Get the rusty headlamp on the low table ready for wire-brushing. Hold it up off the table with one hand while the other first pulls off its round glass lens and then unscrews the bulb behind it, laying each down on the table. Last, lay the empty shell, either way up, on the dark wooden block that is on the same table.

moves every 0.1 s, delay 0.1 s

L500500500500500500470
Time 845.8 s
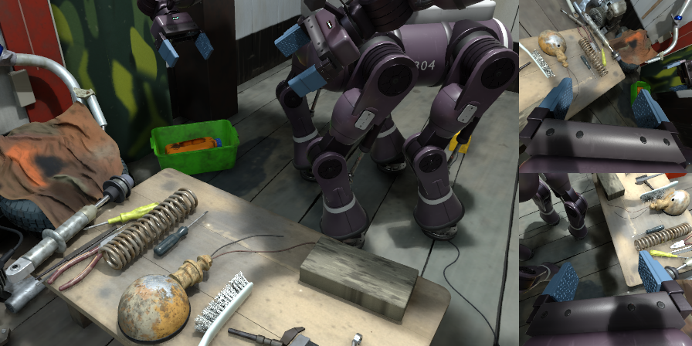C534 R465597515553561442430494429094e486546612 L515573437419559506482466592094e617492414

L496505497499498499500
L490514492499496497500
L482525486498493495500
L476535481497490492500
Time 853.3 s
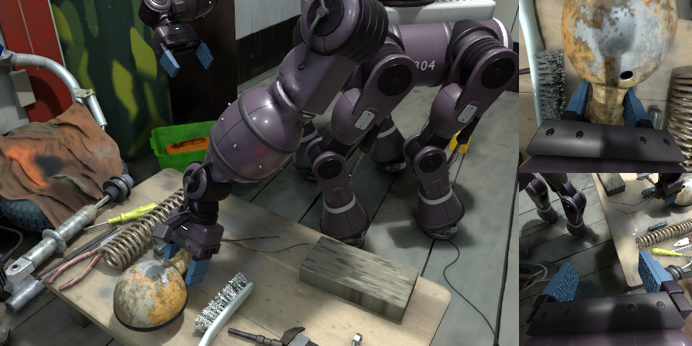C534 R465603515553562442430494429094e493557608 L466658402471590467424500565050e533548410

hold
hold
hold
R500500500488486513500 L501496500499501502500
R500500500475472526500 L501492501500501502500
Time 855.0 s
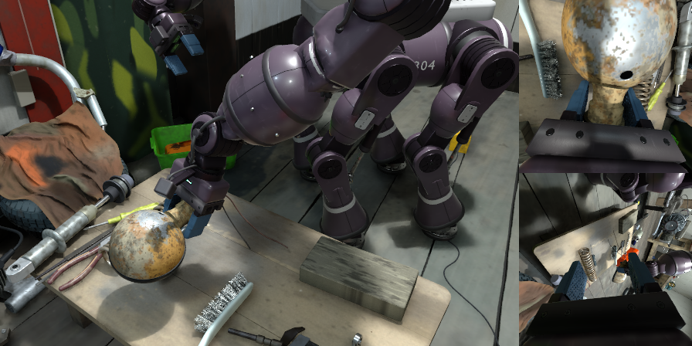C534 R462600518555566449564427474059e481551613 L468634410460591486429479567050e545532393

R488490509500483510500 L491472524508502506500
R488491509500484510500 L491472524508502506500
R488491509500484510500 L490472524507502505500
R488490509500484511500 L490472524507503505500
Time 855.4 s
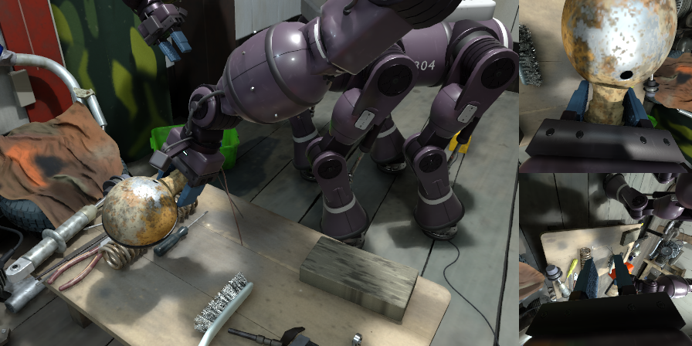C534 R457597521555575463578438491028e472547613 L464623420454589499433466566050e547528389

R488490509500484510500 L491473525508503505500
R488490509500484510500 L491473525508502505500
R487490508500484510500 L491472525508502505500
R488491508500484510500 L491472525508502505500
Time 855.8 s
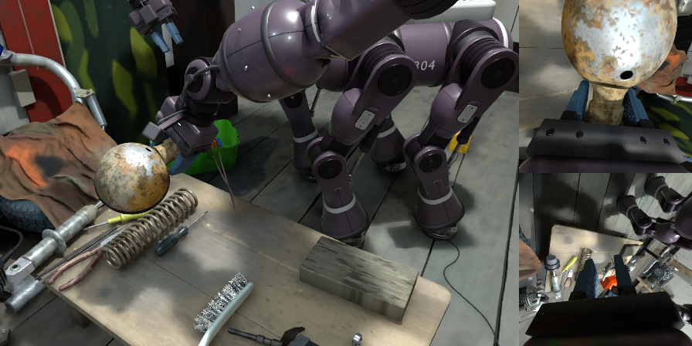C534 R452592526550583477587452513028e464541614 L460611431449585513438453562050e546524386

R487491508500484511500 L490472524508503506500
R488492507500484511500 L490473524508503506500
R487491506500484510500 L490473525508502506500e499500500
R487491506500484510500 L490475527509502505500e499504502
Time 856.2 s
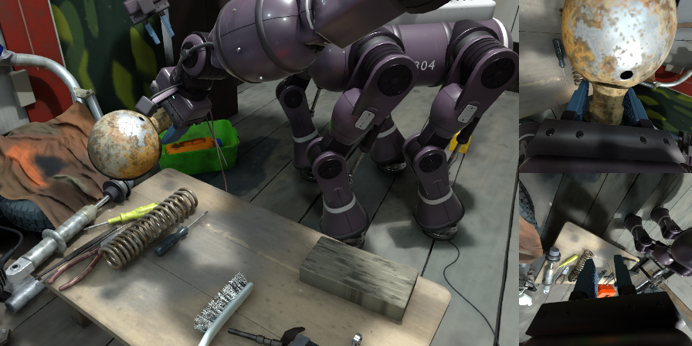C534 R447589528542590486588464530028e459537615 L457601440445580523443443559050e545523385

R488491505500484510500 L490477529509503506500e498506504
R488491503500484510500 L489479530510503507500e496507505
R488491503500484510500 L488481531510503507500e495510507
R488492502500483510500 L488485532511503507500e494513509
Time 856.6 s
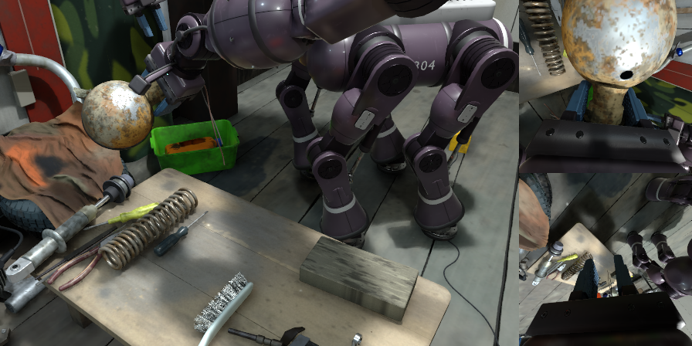C534 R442585530531595495583476550028e454533615 L453592452440572536449431552050e544524386

R488493502500483510500 L488489532511503507500e493514511
R487492501499484511500 L488490532512503507500e492515512
R488492500499484511500 L489493532511503507500
R489493499500484510500 L489496532511502507500
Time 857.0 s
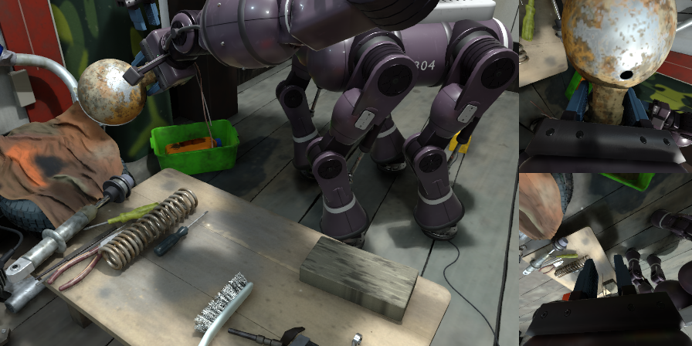C534 R436582531517599500571488569028e450528615 L448587466437559550457420541050e540530390

R489492498500484510500 L488498532511502507500
R489492498500484510500 L488499532512503507500
R489493497500484511500 L488500531512503507500
R488493496500484511500 L489501531511503507500
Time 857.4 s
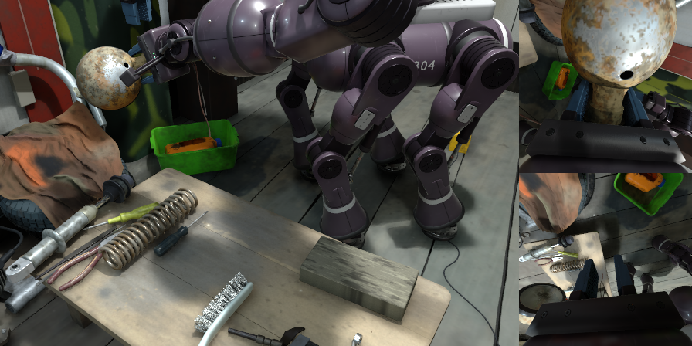C534 R432579531502600502554497584028e446525614 L443586479435544562466410528050e535537396

R489493496500484510500 L490500529510503507500
R489493496500484510500 L490500527510503506500
R490494495499484510500 L491500524509502505500
R490493495499484510500 L492499521507502505500
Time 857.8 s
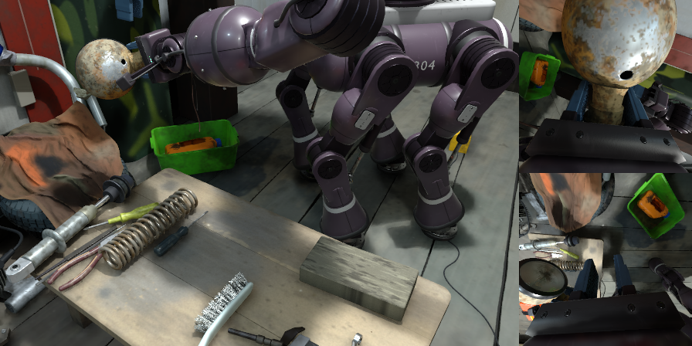C534 R427577529487599501533503594028e443521614 L439587492435528571474404514050e527542402

R489493495500484511500 L494499517506501505500
R489493495500484511500 L495499514505501504500
R490493494500484510500 L496500512504501503500
R490492495500484510500 L496499509503501503500
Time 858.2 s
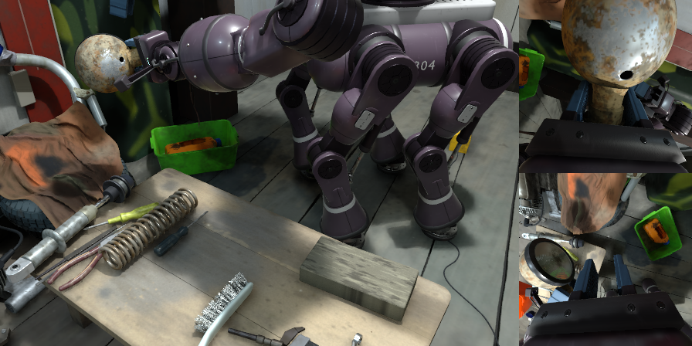C534 R423574527473596496510507599028e441518615 L437587500436517575479402505050e522545407

R490493495499484510500
R490493495499485510500
R492494495500487509500 L500499500500500501500
R494495496500491506500
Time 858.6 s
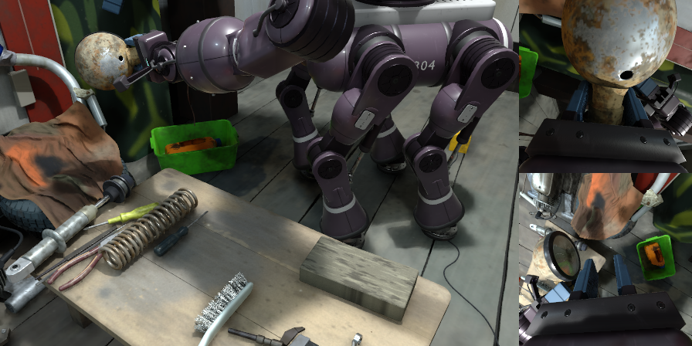C534 R418571525461591488486507599028e440514616 L435587502436514576481402502050e521546409

R497497498500495503500 L500499500
hold
R500500500
hold
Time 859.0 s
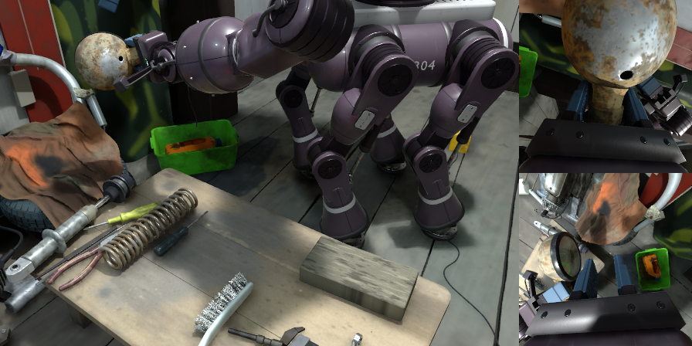C534 R417570524457589484477506597028e439513616 L435587502436514576481402501050e520546409

hold
hold
R508502485499500500500
R516505469
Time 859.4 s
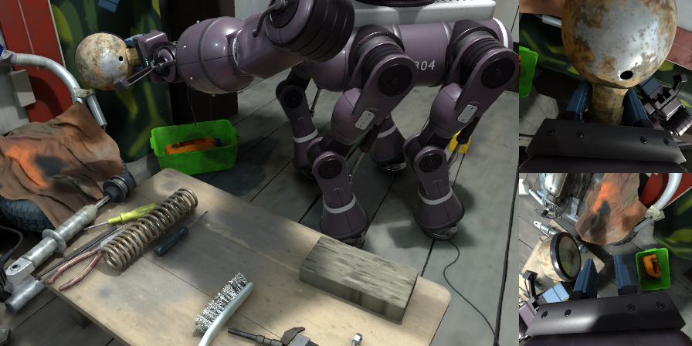C534 R417570524457589484477506597028e439513616 L435587502436514576480402501050e520546409

R521507460499501500500
R519507461
R519508463
R516509466
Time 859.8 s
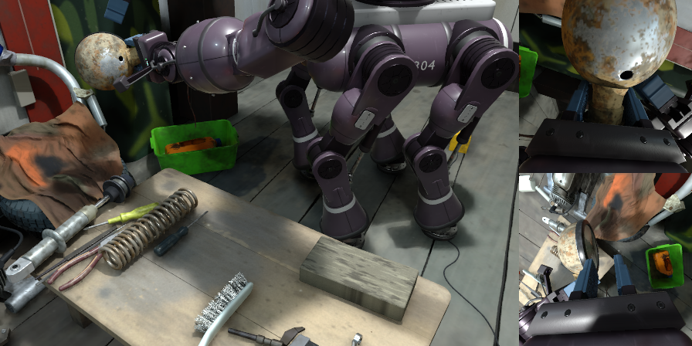C534 R424573508457589484478507597028e439520603 L435587502436514576480402501050e520546409

R507512477499501500500
R498514489
R495513497
R497508499
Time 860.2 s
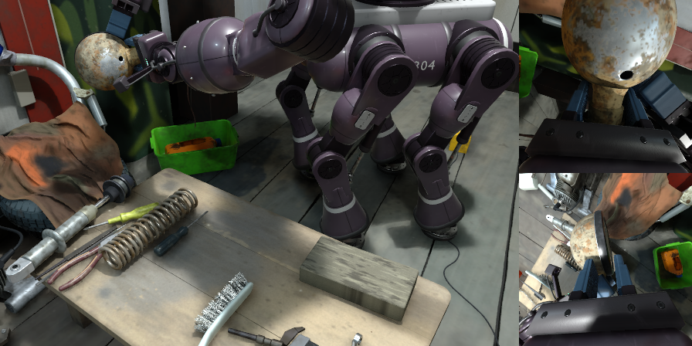C534 R426579499457589483479508597028e440526593 L435587502436514576480402501050e520546409

R498503500
R499502500
hold
R500501500500500500472
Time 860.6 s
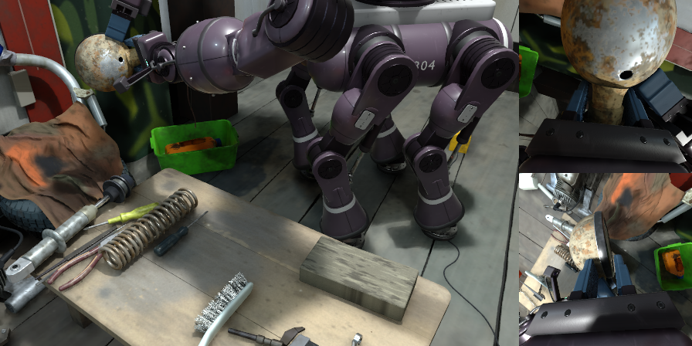C534 R426579499457589483478508597028e440526593 L435588502436514576480402501050e520546409

hold
hold
hold
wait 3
R499501501
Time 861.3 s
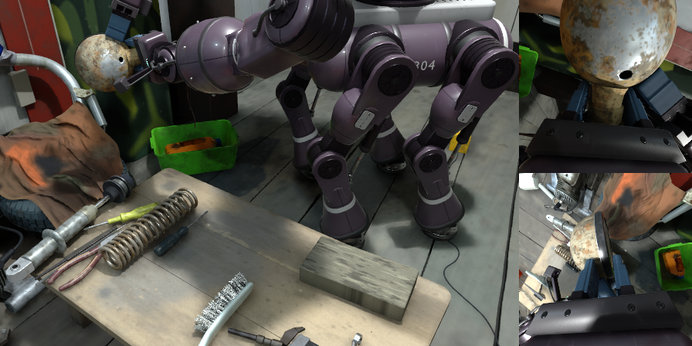C534 R426579499457588483478508597020e440526593 L435588502436514576480402501050e520546409

hold
L500498500
R500500500500501500500
hold
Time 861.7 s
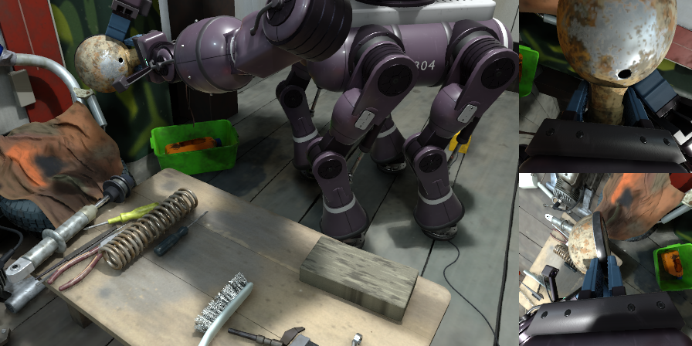C534 R426579499457589483477507597011e440526593 L436587502437515576480402502050e519545408

hold
hold
hold
hold
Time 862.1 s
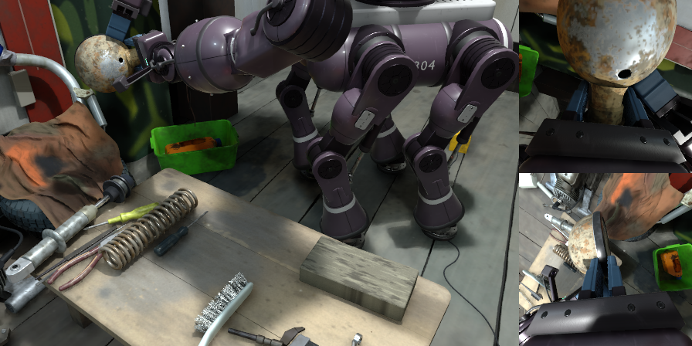C534 R426579499457589483477507597011e440526592 L436587502437515576480402502050e520545408

hold
hold
hold
hold
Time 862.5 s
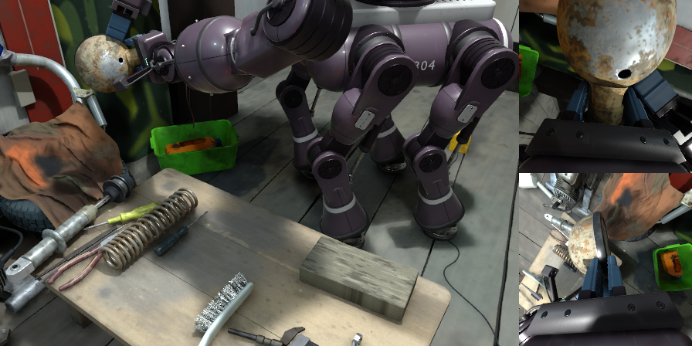C534 R426579499457589483477507597011e440526592 L436587502437515576480402502050e520545408

hold
R499500500
R499501502499500500500
R496502510500500500500
R483508544e500487541
R469514582
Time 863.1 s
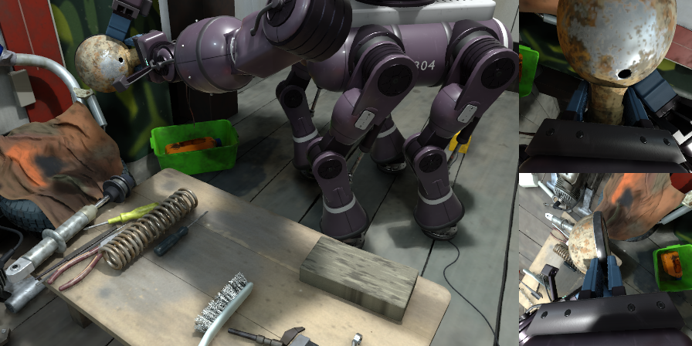C534 R425580501457589482476509597011e440524599 L435587503437515576480402502050e519546409

R472513577
R489504535 L501500499
R499500505 L500500499500500501500
hold
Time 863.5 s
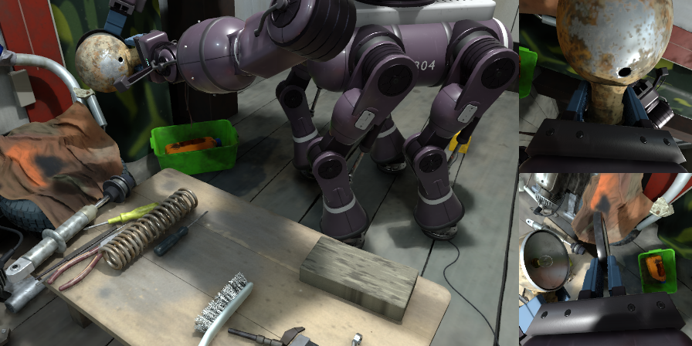C534 R417584525457589483477507597011e442518615 L436587502436513576481402501050e521546409

R500499500
L500499500
R500499500
hold
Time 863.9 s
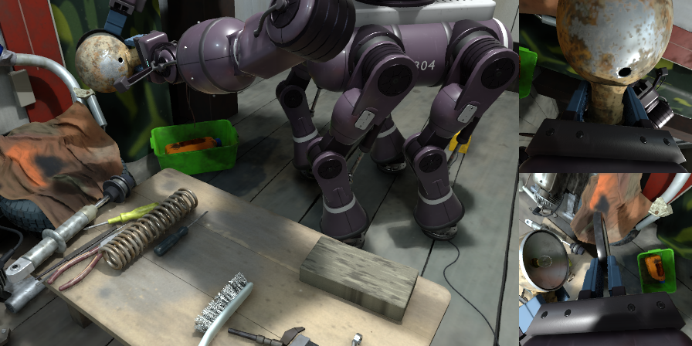C534 R417584525457589484477507597011e442518616 L436587502436513576481402501050e521546409

hold
hold
hold
hold
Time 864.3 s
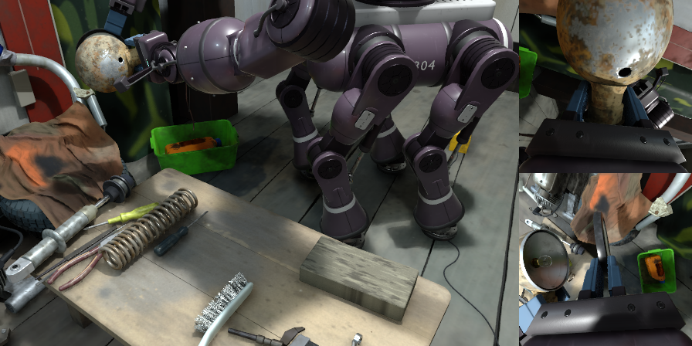C534 R417584525457589484477507597011e442518616 L436587502436513576481402501050e521546409

hold
hold
hold
hold
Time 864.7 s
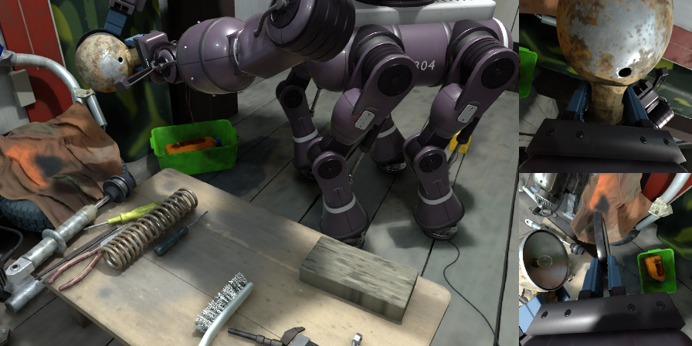C534 R417584525457589484477507597011e442518616 L436587502436513576481402501050e521546409

hold
hold
hold
hold
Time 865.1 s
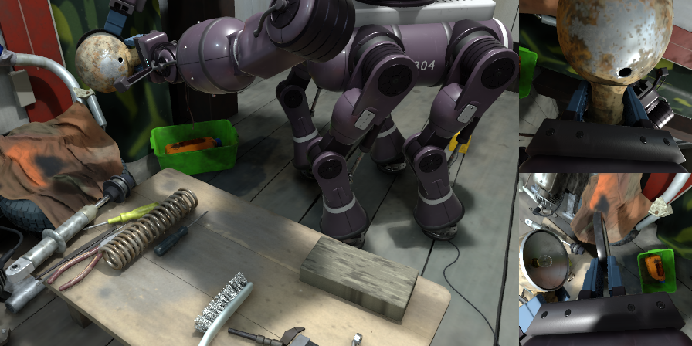C534 R417584525457589484477507597011e442518616 L436587502436513576481402501050e521546409

hold
hold
hold
hold
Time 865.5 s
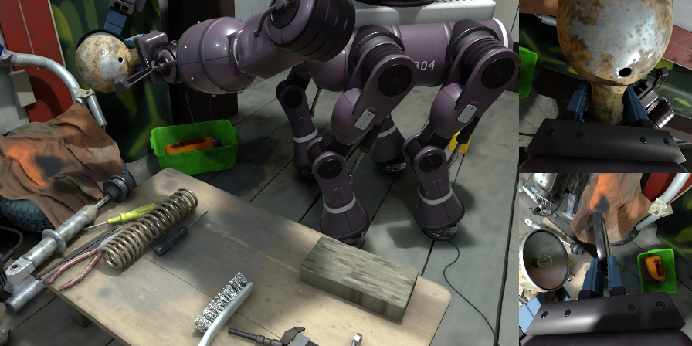C534 R417584525457589484477507597011e442518616 L436587502436513576481402501050e521546409

hold
R499499504499503499500
R499501507498507497500
R503507503496511495500
R508514493495514494500 L500499499
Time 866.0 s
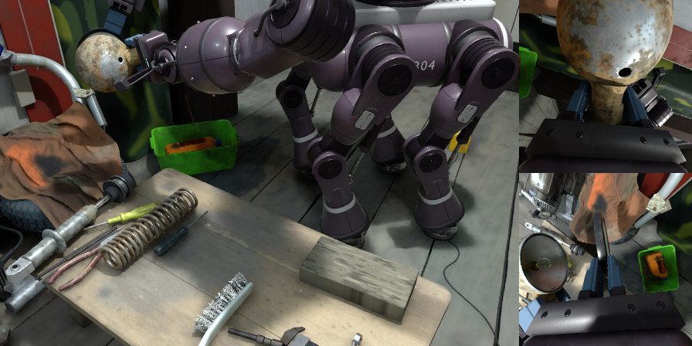C534 R417584527458590485484509598011e443518617 L436587502436513576481402501050e521546409

R512520483495516494500 L501499492500502501500
R514523477495517494500 L502498484500505501500
R516525474494517493500 L503497474500508501500e475470470
R516525473494516493500 L504497468501510502500
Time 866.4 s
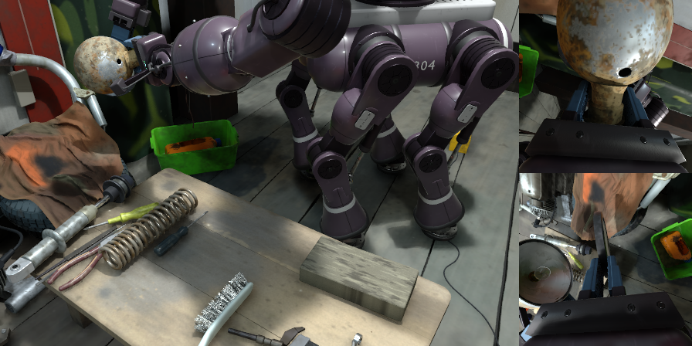C534 R422593520464592487508517598011e446527610 L436587498439513578481402502050e518543406

R516525472494516493500 L504497462501511502500
R517525472495516494500 L505498461501511502500
R518526472495516493500 L504497461501511502500
R517526471494516493500 L505498462501511502500
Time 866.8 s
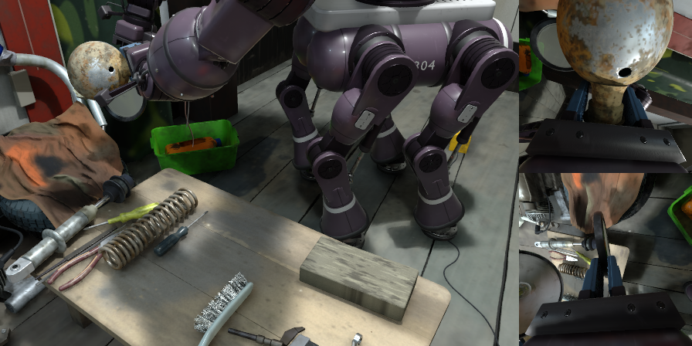C534 R428604508470595488532522592011e453538598 L438587482452511587483401503050e508528394

R517526470494517493500 L505497462501511502500
R518527470495517494500 L505498464500511502500e487478490
R518528470495516494500 L503498470500509502500
R517530472495515493500 L502498478500506501500
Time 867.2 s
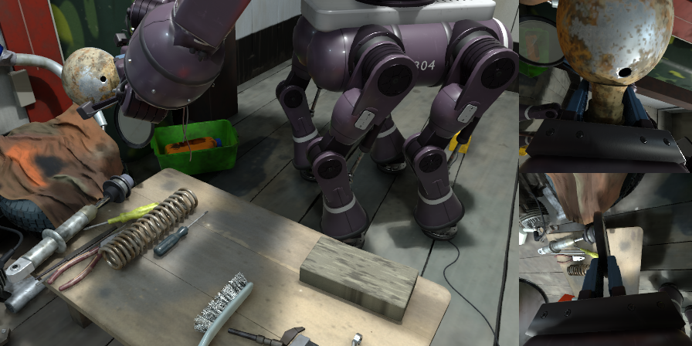C534 R435615495476596487556525579011e461546585 L440586467466509594485401504050e503518388

R513532477495513494500 L502499488501503501500
R509534484496511496500
R505535493497508498500
R502531498498505499500
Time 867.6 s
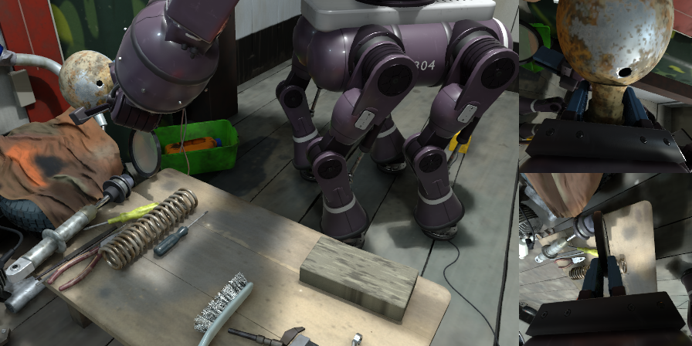C534 R440629487481597484571524566011e469551572 L440586462469508595485401504050e501516387

R500522501
R500513501
R499508500
R500508500
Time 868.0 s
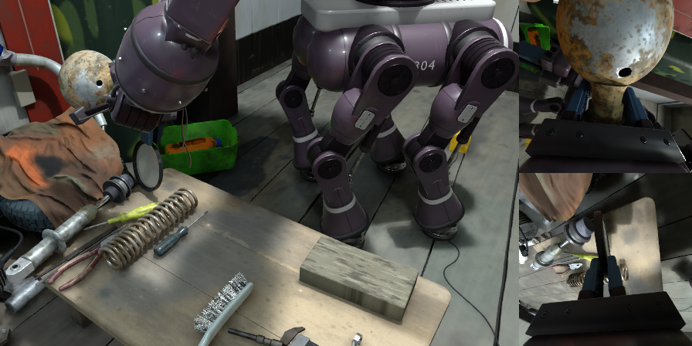C534 R440639487481597484573525564011e473552566 L440586463469508595486401504050e501516387

R500506500
R500504500
R500502500
hold
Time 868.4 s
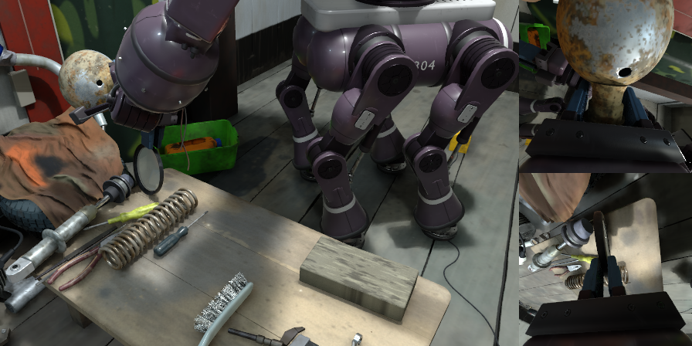C534 R440640486481597484573525564011e473552565 L440586463469508595486401504050e501516387

hold
R499502501500500499500
hold
hold
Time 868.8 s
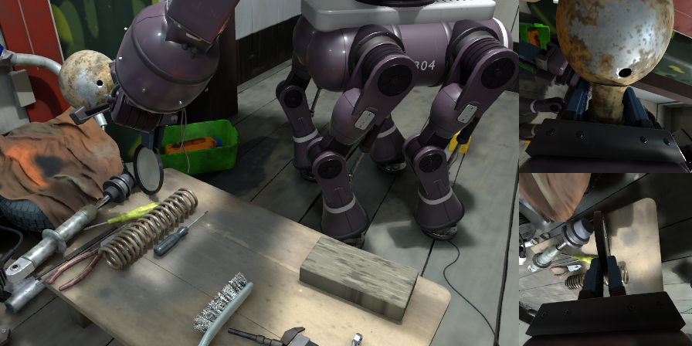C534 R440640486481597484573524564011e473552564 L440586463469508595486401504050e501516387

hold
hold
hold
hold
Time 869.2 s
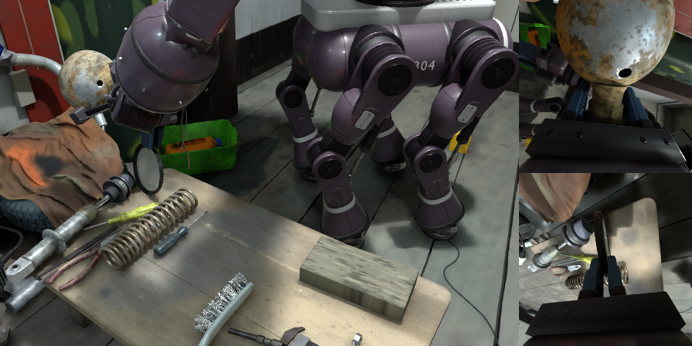C534 R440640486481597484573524564011e473552564 L440586463469508595485401504050e501516387

hold
hold
hold
hold
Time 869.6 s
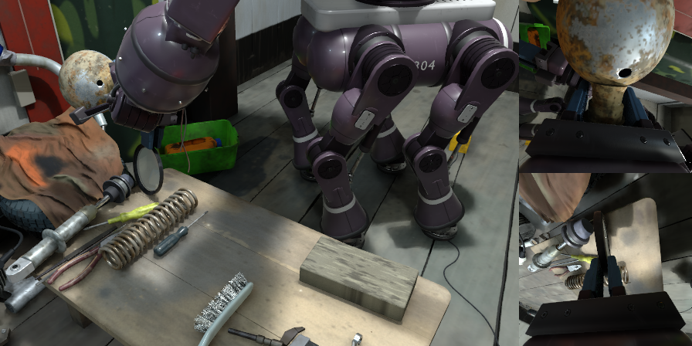C534 R440640486481597484573524564011e473552564 L440586463469508595486401504050e501516387

hold
hold
hold
hold
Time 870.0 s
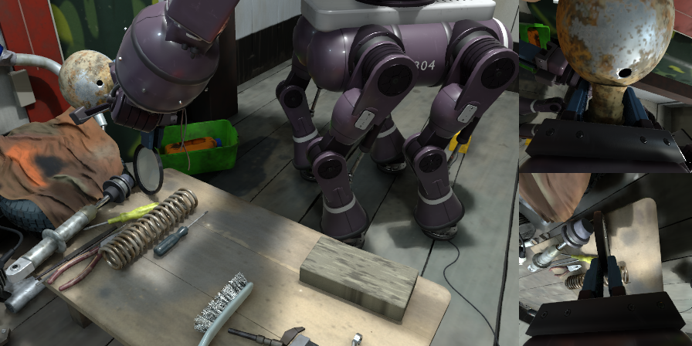C534 R440640486481597484573524564011e473552564 L440586463469508595486401504050e501516387

hold
hold
R500502501500500500510
R500502501500500500507
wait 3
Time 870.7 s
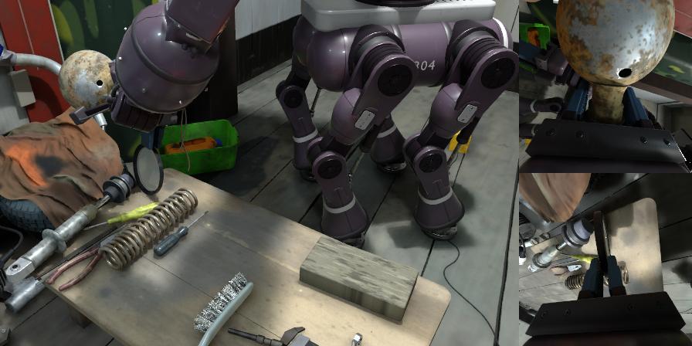C534 R440641487481597484573524564018e473552564 L440586463469508595485401504050e501516387

hold
R500501500
R499506500
R499509501499500501500
R503509505494500505500
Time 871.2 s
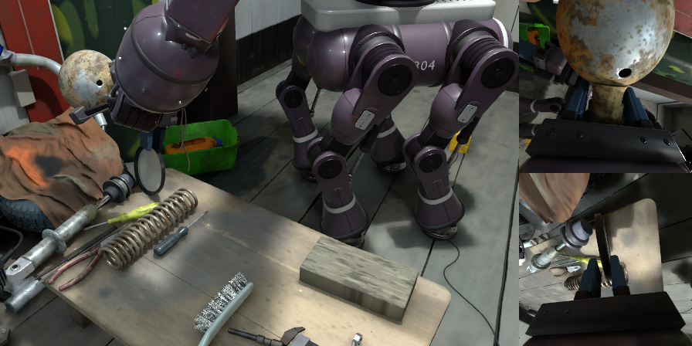C534 R440642487481597484573524564018e473552563 L440586463469508595486401504050e501516387

R509508509490500511500
R513508512488500514500
R513507510487500514500
R512508511487501514500
